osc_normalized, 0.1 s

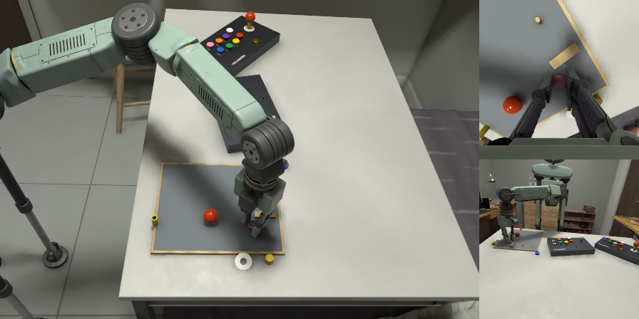R 784 -243 29, 0 0 -100, 74 -67 0, 20. Camera 649 -707 789, 13 64 -76, 99 -11 7

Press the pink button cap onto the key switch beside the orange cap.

[0.002, 0.006, 0.031, 0.000, 0.000, 0.000, 0.83]
